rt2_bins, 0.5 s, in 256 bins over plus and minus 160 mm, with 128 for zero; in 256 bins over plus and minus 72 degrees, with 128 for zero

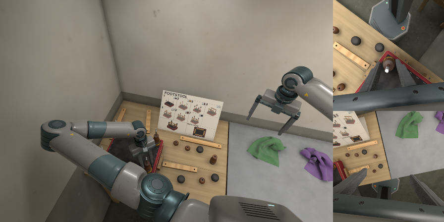R 603 31 516, 0 0 -100, 0 -100 0, 128. L 268 450 176, -11 -24 -97, -92 40 0, 44. Base. Camera -55 121 1176, 54 35 -76, 57 -82 3

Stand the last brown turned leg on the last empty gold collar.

0 128 128 128 128 128 128 0 143 124 208 128 128 128 167 128 128 128
